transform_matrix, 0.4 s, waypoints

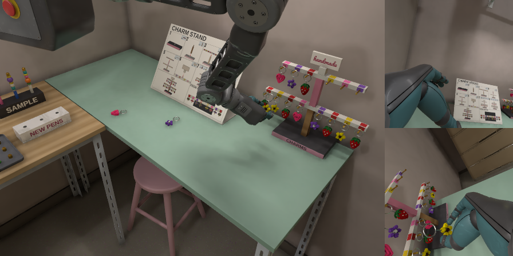R 292 -577 171, 87 -24 -44, -42 -82 -38, 15, tips 15 27 124, 15 68 125, 7 45 63, -10 43 56. L 242 254 328, 15 -84 -52, -92 7 -38, 96, tips 15 12 123, 21 -106 124, 4 -106 125, -13 -107 122. Base. Camera -551 -703 724, 72 33 -61, 41 -91 0
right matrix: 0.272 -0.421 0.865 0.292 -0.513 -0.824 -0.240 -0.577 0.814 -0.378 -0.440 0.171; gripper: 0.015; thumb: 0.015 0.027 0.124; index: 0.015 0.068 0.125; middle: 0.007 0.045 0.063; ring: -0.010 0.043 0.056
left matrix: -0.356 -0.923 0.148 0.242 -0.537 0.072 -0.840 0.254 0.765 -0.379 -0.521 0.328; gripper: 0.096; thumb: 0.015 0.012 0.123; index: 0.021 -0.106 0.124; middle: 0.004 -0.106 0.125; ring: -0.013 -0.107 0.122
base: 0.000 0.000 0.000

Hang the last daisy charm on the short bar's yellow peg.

right matrix: -0.048 -0.306 0.951 0.328 -0.473 -0.832 -0.291 -0.694 0.880 -0.464 -0.105 0.213; gripper: 0.000; thumb: 0.016 0.041 0.121; index: 0.017 0.053 0.122
left matrix: -0.356 -0.923 0.148 0.242 -0.537 0.072 -0.840 0.254 0.764 -0.379 -0.522 0.328
